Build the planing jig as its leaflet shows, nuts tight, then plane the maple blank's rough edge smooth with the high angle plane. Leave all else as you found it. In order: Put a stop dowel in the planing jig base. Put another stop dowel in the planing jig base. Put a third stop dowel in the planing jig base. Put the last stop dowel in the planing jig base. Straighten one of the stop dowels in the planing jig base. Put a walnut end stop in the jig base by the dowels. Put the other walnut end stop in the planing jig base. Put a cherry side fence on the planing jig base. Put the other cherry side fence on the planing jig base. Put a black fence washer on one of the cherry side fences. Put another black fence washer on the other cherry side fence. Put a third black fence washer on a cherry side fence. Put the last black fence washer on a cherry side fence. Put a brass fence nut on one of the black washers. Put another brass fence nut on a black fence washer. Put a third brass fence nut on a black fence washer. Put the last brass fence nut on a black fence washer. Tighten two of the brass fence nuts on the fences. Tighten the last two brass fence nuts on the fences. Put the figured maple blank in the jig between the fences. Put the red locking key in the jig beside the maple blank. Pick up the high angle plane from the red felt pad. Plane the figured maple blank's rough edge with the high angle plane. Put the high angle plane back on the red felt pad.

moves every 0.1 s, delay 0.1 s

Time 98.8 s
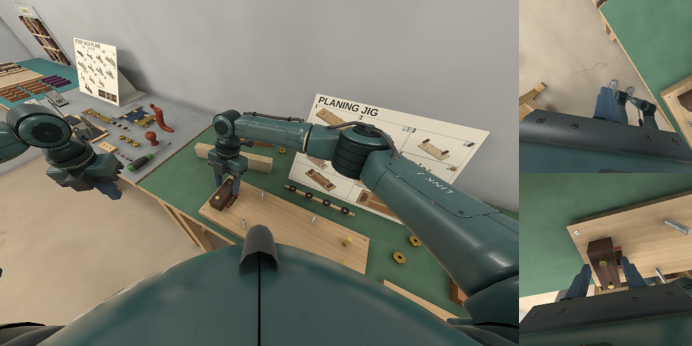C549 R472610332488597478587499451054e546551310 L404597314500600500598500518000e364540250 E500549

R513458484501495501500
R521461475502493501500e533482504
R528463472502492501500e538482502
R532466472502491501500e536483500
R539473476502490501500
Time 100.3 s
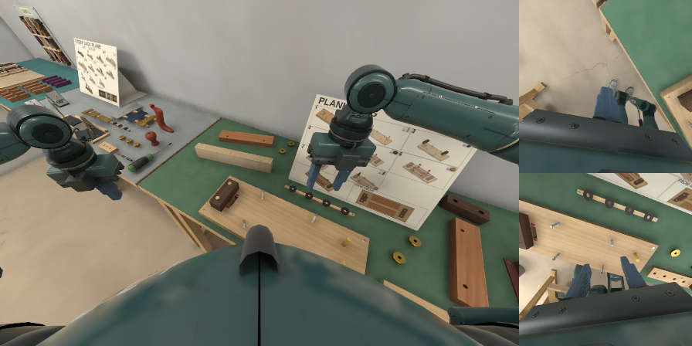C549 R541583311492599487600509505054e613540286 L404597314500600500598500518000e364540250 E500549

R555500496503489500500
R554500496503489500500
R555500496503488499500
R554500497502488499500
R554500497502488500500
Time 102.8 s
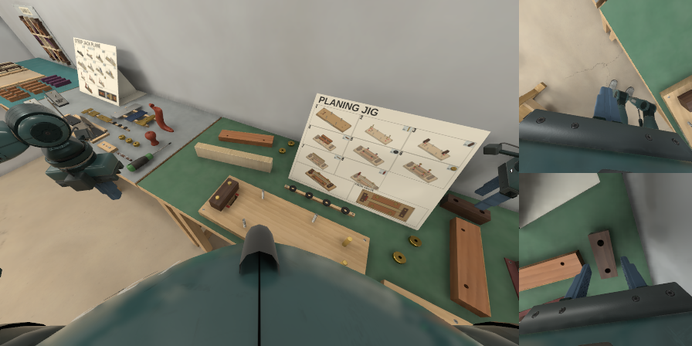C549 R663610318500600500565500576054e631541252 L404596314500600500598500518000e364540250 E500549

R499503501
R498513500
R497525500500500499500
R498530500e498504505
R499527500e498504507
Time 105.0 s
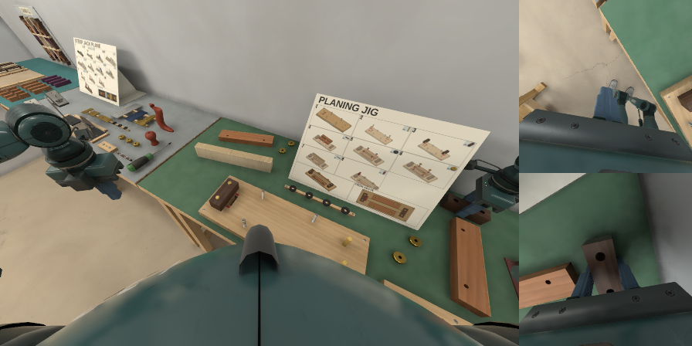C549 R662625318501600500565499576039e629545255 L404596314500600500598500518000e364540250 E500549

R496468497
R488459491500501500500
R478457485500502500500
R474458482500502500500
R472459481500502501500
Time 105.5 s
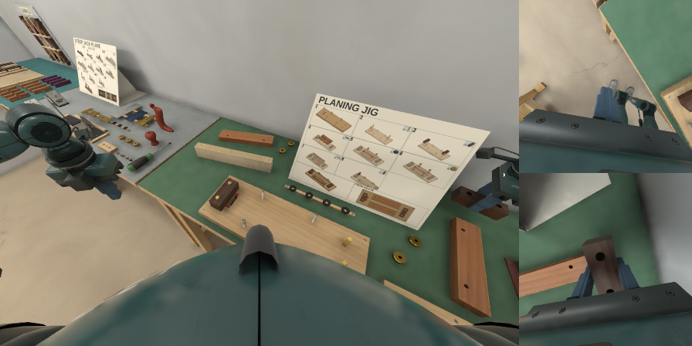C549 R655607314502600500566499575039e632537241 L404596314500600500598500518000e364540250 E500549

R470459481499503501500
R468461481499503501500
R463466483500504500500
R458472485500505500500
R452479489499506501500
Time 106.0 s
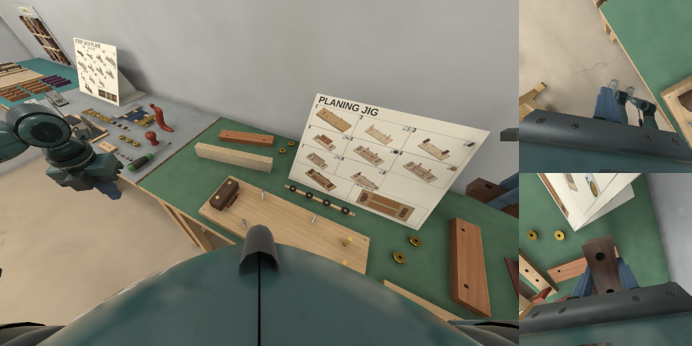C549 R638587305502600501571498571039e632533228 L404596314500600500598500518000e364540250 E500549

R448487492499506501500
R447494496499507501500
R446499498500507501500
R446501498500507501500
R446500498500507501500
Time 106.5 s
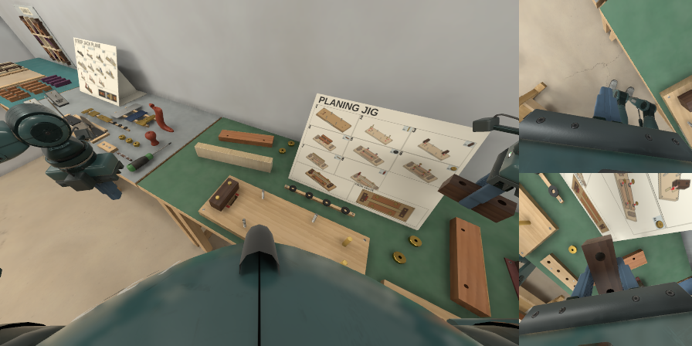C549 R610582302502600501579498561039e632533231 L404596314500600500598500518000e364540250 E500549

R446500498500507501500
R447500498499507501500
R447500499499508501500
R447500499500508501500e494504541 Le499500500
R447500498500507501500
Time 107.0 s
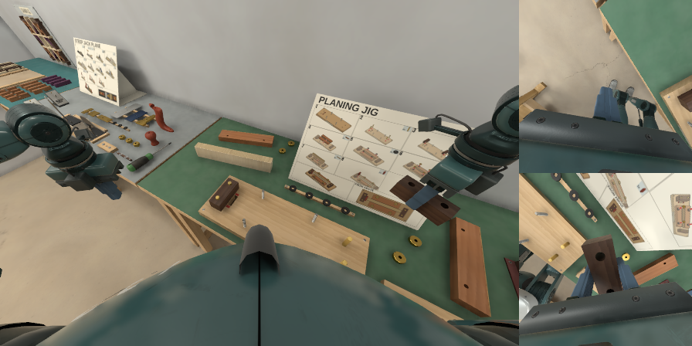C549 R580582301501600500587499550039e631537250 L404596314500600500598500518000e364540250 E500549

R447500498500507500500
R448502499500508501500
R448503502500508501500
R451510507500508501500e470508551
R455518513500508501500e468509545
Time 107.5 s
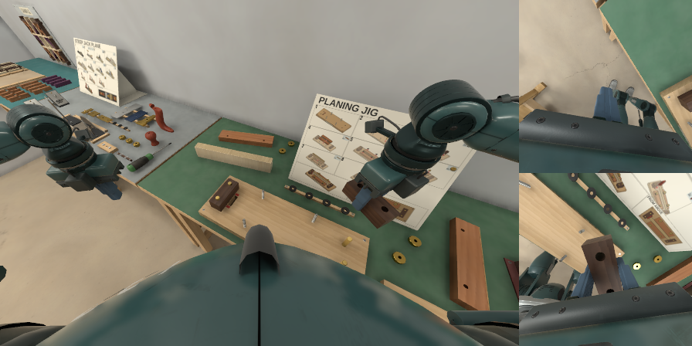C549 R551583302501600500593499537039e619541279 L404597314500600500598500518000e364540250 E500549

R463527521500507501500e470514535
R472534526500506500500e474517526
R482535526501505501500
R489531523501503501500
R495518514
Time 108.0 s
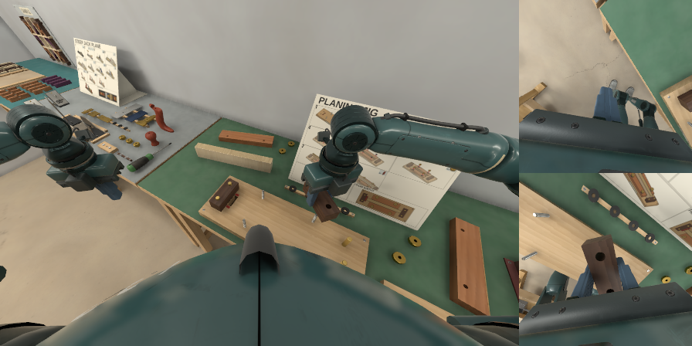C549 R535600313500600500596500527039e606549291 L404597314500600500598500518000e364540250 E500549

hold
hold
hold
hold
hold
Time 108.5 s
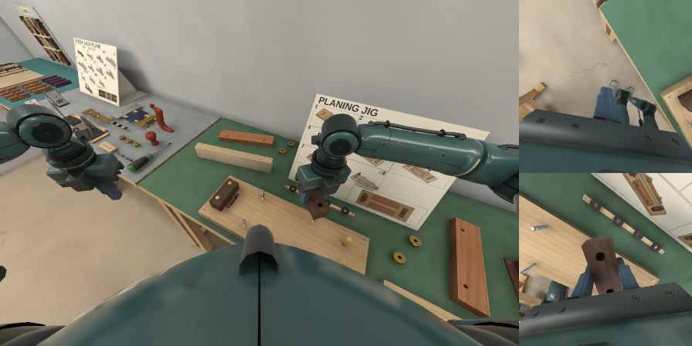C549 R534603315500600501596500526039e606550292 L404597314500600500598500518000e364540250 E500549

B500501497
B500504489
B501508478
B502512467
B503516456
B504520446
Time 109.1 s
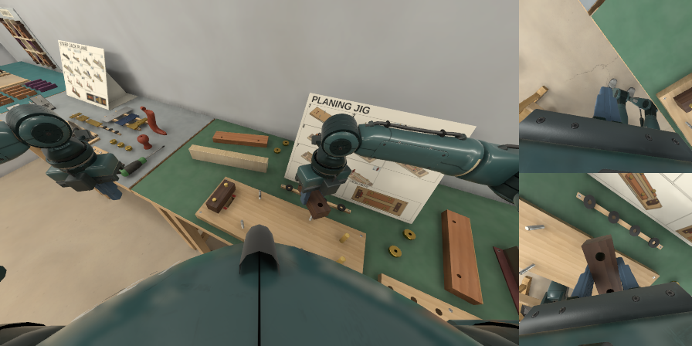C549 R534603316500600501596500526039e606550290 L404597314500600500598500518000e364540252 E500549

B504523439
B505525432
B505527428
B505528425
B506529422
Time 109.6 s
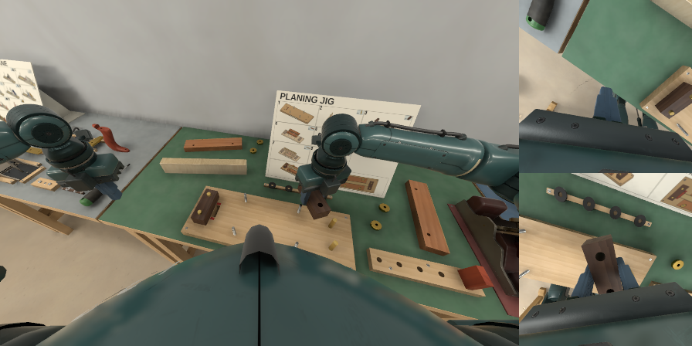C549 R534603315500600501596500526039e606550288 L404597314500600500598500518000e363540254 E500549

B506528423
B506527425
B505526429
B505524435
B504522440
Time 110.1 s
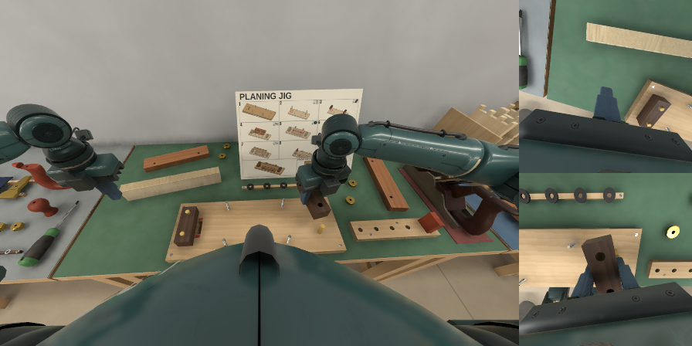C549 R534603315500600501596500526039e606550289 L404597314500600500598500518000e364540253 E500549

B503519449
B502515459
B502511470
B501507481
hold
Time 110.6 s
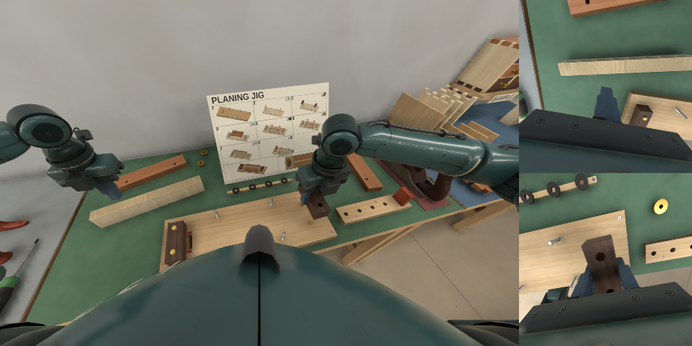C549 R534603315500600501596500526039e606550291 L404597314500600500598500518000e364540250 E500549

hold
hold
hold
hold
R497510500
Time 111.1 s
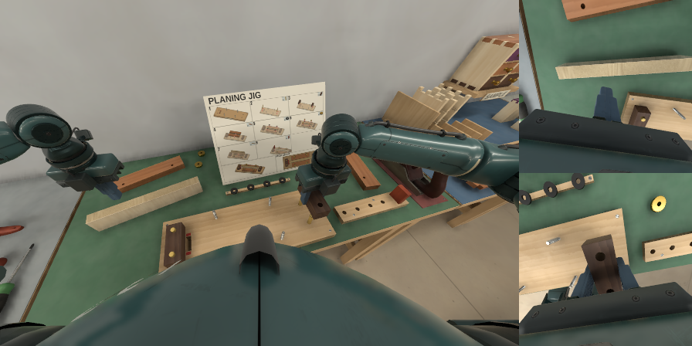C549 R534603315500600501596500526039e606550292 L404597314500600500598500518000e364540250 E500549

R495519501
R496518501
R499511501
R500510500500500500500
R500513500
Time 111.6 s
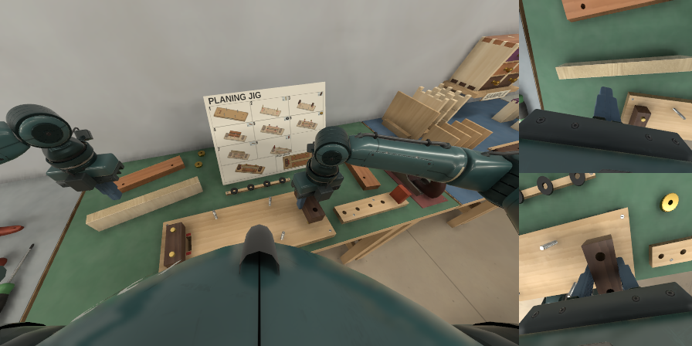C549 R533611316500600501597500526039e605554292 L404597314500600500598500518000e364540250 E500549

R500517500
R500518500
R501517501
R501513500
R501507501
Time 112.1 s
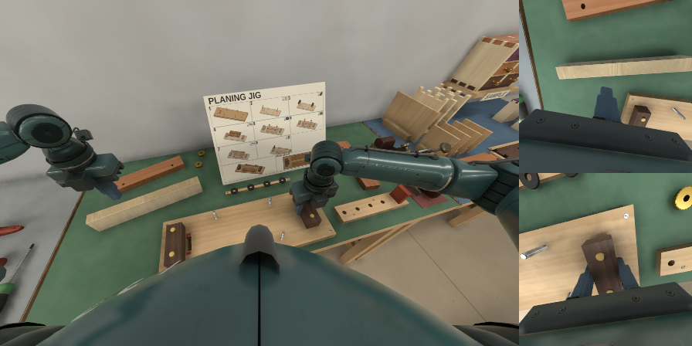C549 R533619316500600501597500526039e604558291 L404597314500600500598500518000e364540250 E500549

hold
hold
R501501500500500500517
hold
R501501500
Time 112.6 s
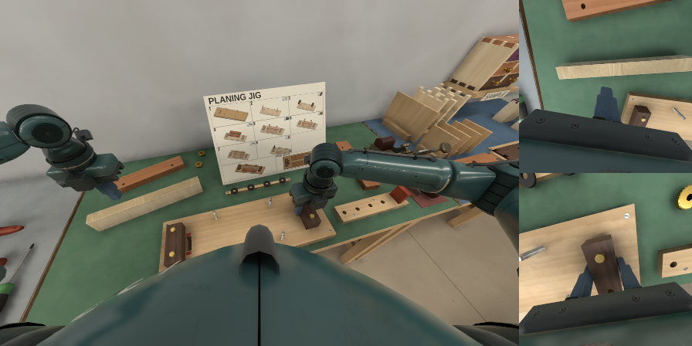C549 R533620316500600500597500526051e604558291 L404597314500600500598500518000e364540250 E500549

hold
hold
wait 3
R500485500 L498503512500484500540
R501471500 L495507525500468500540
R506464503 L494509533501459500540
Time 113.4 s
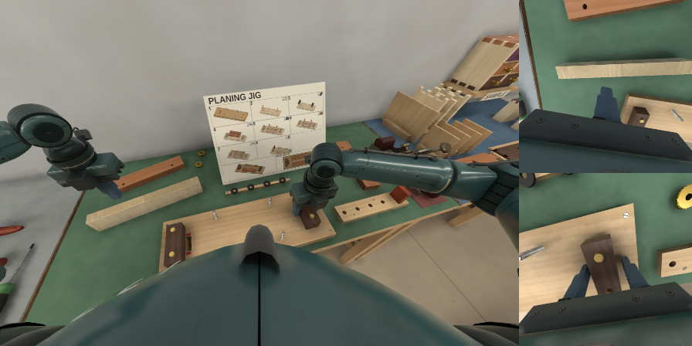C549 R533616316500600501596500526056e605555291 L403598317500600500594500534003e365542254 E500549

R514465505 L493509535501456500540
R528471509e519481487 L493509536501454500540
R538478512e524481480 L493510536501453500540
R538483513 L493509536501454500535
R532486511 L493509536501454500500
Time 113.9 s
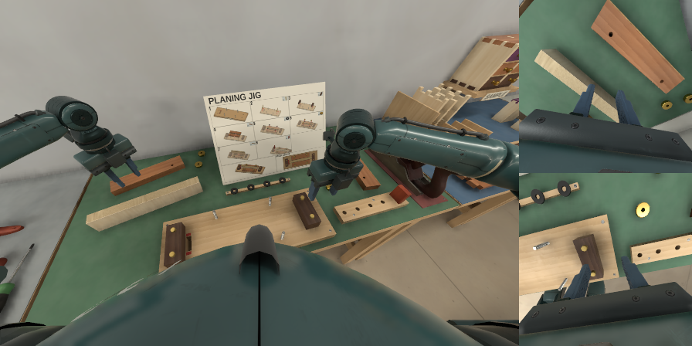C549 R547600320500600501597500526056e614546284 L399603336500600500537500593048e372548269 E500549

R518492506 L493509536501454501500e516505527
R506498502 L493509535501455501500
L493508533501457500500
L494508529501463500500
L497504517501478501500
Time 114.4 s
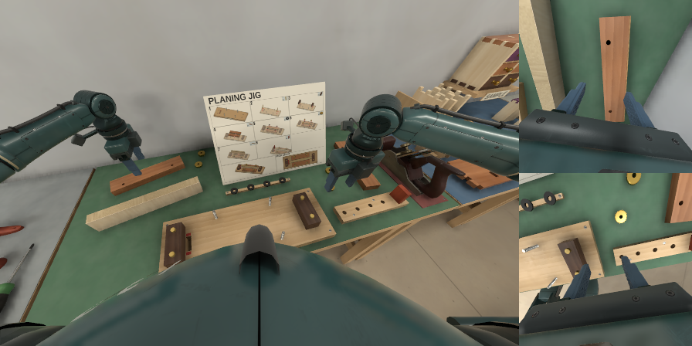C549 R553597322500600500597500526056e617545281 L396608355500600499456501590069e382552283 E500549

L499501506
hold
hold
L498515499501501499500
L497530498
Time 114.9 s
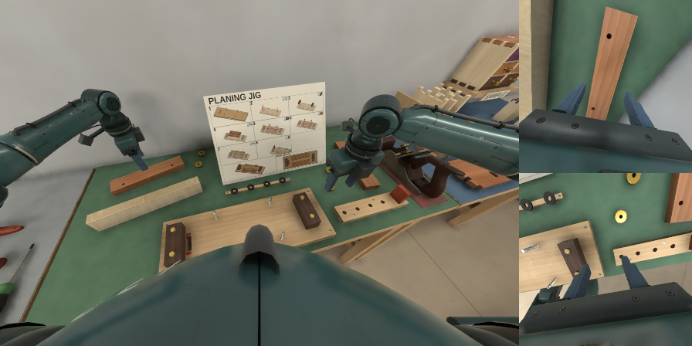C549 R553597322500600500597500526056e617545281 L395609358500600500445500584069e382553284 E500549

L498535498500500499500
L500531499
L500522500
L500512500
L500505500
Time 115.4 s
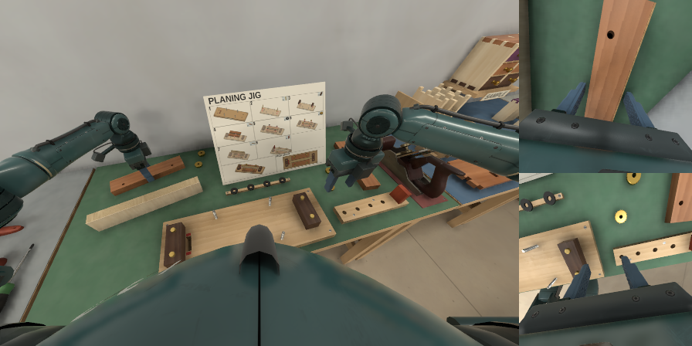C549 R553597322500600500597500526056e617545281 L394625357501600500445500584069e384558284 E500549

hold
hold
L500500500500500500460
L500500500500500500460
L500500500500500500460
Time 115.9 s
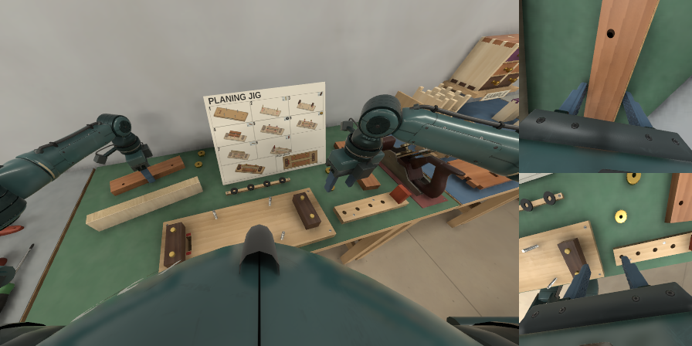C549 R553597322500600500597500526056e617545281 L394626357501600500445500584056e384559284 E500549

L500500500500500500460
L500500500500500500490
L500500500500500500490
L500500500500500500490
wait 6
R510503513500501500513 L501484498500502500500
R522506528500502500500 L505469494500505500500
R530508537500503500500 L517466483500515500500e485486487
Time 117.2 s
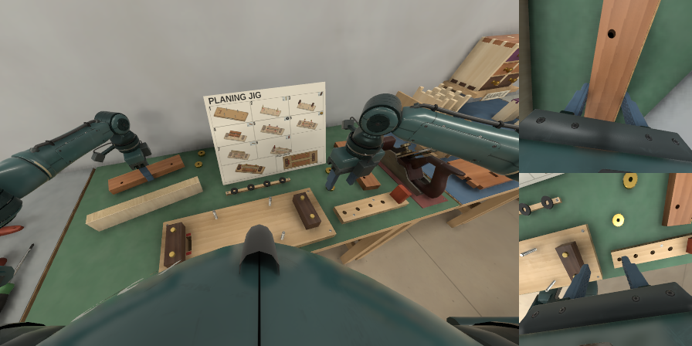C549 R558598328500600500597500525066e617545281 L395619356501600500448500586055e382556282 E500549

R532509539500503500500 L529472472500525500500e482486481
R533510541501503500500 L535476466500530500500
R534510542501502500500 L537477464499532500500
R534509543501502500500 L538479464499533500500
R534509543501503500500 L540480465500536499500
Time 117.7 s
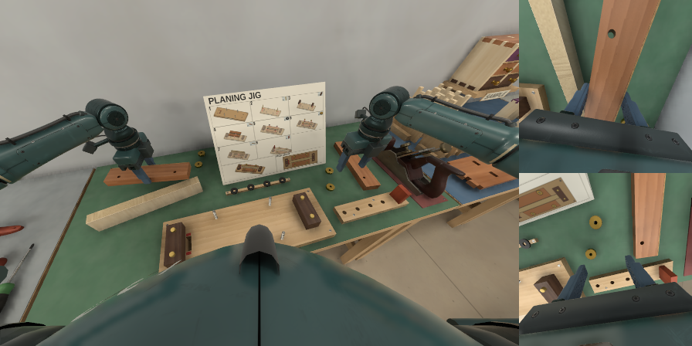C549 R576604350500600500598500520069e614547285 L413606338500600501501499600055e375551273 E500549

R533509542501503500500 L541484468500539499500
R533509542501503500500e479499522 L543488470499542500500
R531508540 L545492473499545501500
R526507534501502499500 L545496476499546500500e510501516
R514504519 L544498478499546500500
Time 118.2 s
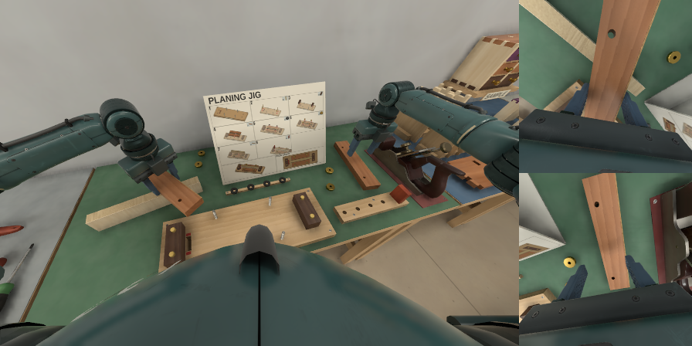C549 R593609370499600500599501515069e602547296 L436600322501600500572499569055e376551276 E500549

L544499479500546500500
R500499501 L543500480500545500500
L543500482500544500500
L542501485500545500500
L541503488500546500500e527503525
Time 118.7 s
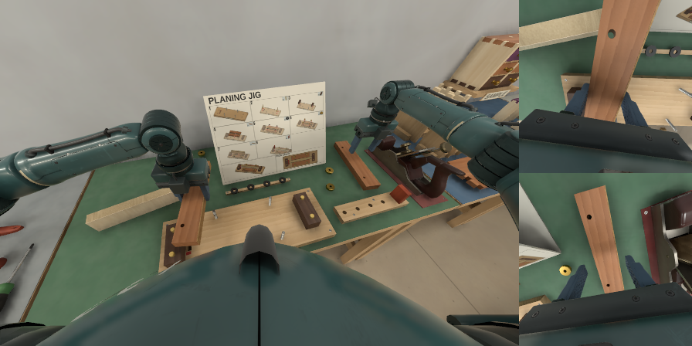C549 R594609372500600500599500515069e600547297 L460600312501600500599499490055e388554289 E500549

L539505493500545500500e531500525
L538506497500545501500
L537507501500545500500
L536508504500545500500
L531508506500540500500
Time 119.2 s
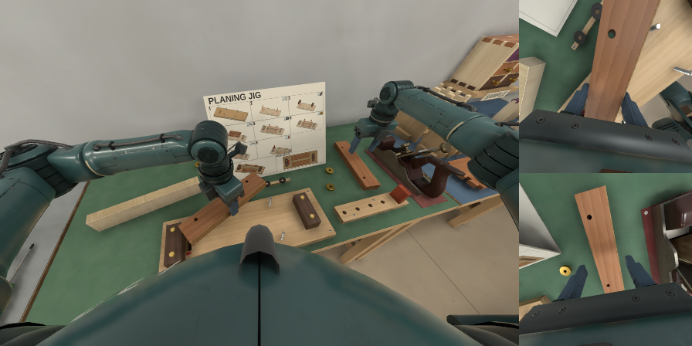C549 R594609372500600500599500515069e600547297 L480604311501600500557499418055e405555301 E500549

L525507507500533500500
L515504505500520500500
L507501502500509500500
hold
hold
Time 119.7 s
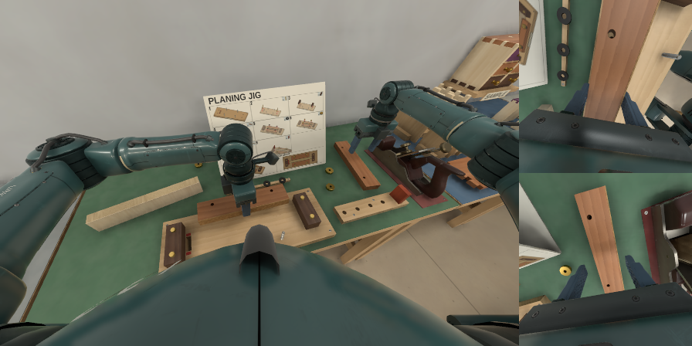C549 R594609372500600500599500515069e600547297 L488606312501600500527499404055e413556305 E500549

L499499500501500500500
hold
L500500500500500500500
hold
L499500498499500500500
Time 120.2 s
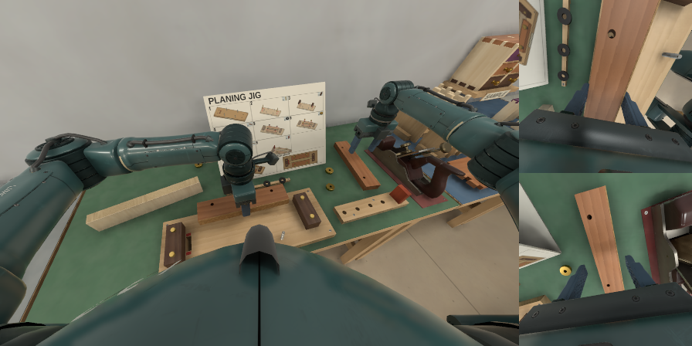C549 R594609372500600500599500515069e600547297 L488606312501600500527500404055e412556305 E500549

L498501497498500499500
L499505498
L500508499
L500511500
L500513500
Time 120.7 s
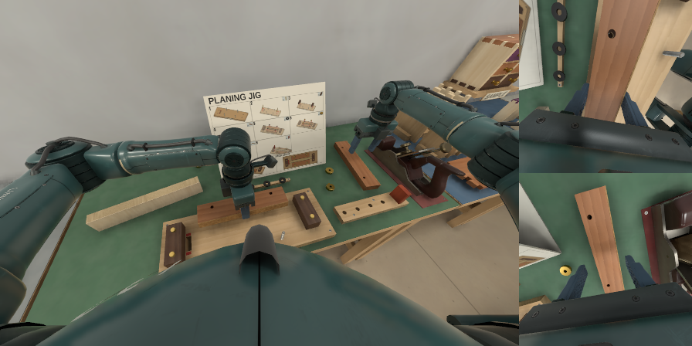C549 R594609372500600500599500515069e600547297 L487610312502600498526498404055e411558304 E500549

L500517500
L500519501
L500517501
L500513501
L500507501
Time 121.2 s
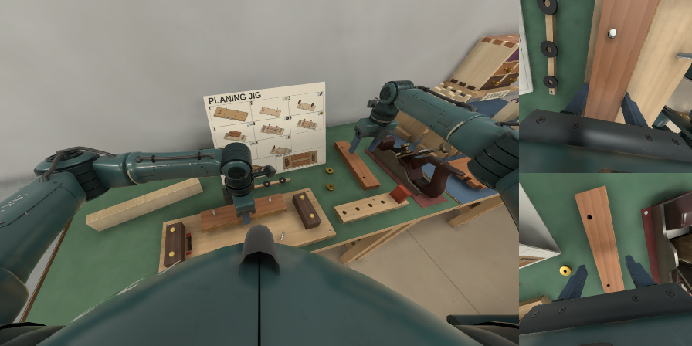C549 R594609372500600500599500515069e600547297 L487619312502600498527498404055e412562302 E500549

L499502501500501500500
hold
hold
L499502501500501500513
hold
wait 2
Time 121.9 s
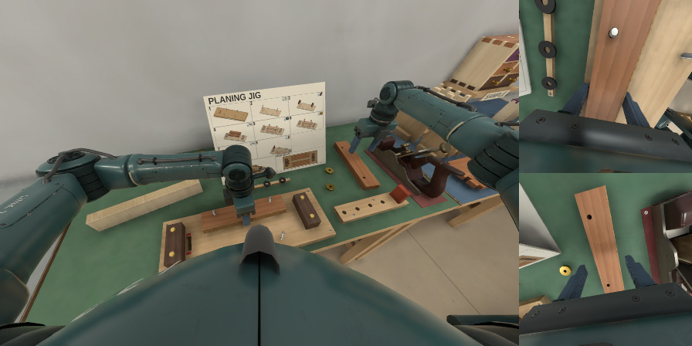C549 R594609372500600500599500515069e600547297 L487620312502600498526498404068e412562302 E500549

hold
hold
hold
L499483500
L495468501
L479468504
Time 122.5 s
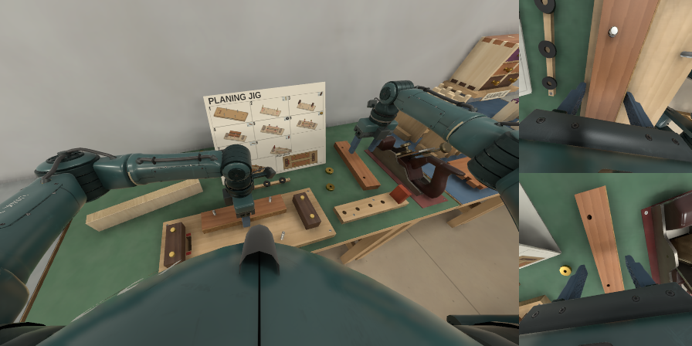C549 R594609372500600500599500515069e600547297 L487615312502600498526498403068e411559303 E500549

L461476506500500501500e466479489
L450481508e458481481
L448483509
L446484509500499501500
L447484509
